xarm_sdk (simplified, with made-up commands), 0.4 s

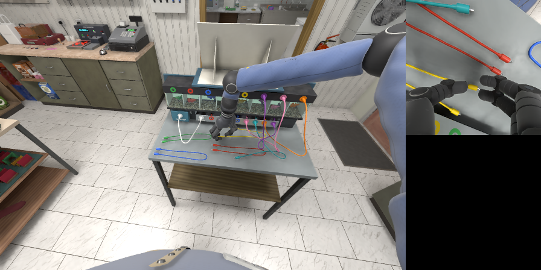R 753 -29 45, 8 3 -100, -44 90 -1, 21, tips 0 -22 159, 15 21 160, -15 21 160. Base. Camera 137 6 708, 68 9 -73, 13 -99 0
arm.set_servo_cartesian([752.8, -29.0, 44.6, -179.6, 5.2, -153.8])
arm.set_gripper_position(115)
arm.move_thumb(0.0, -22.2, 158.5)
arm.move_index(15.2, 21.1, 160.4)
arm.move_middle(-15.2, 20.9, 160.0)
base.move(0.0, 0.0, 0.0)

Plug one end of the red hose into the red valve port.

arm.set_servo_cartesian([729.5, -23.1, 45.8, -179.4, 5.6, -124.9])
arm.set_gripper_position(117)
arm.move_index(15.2, 21.3, 160.4)
arm.move_middle(-15.2, 21.2, 160.0)
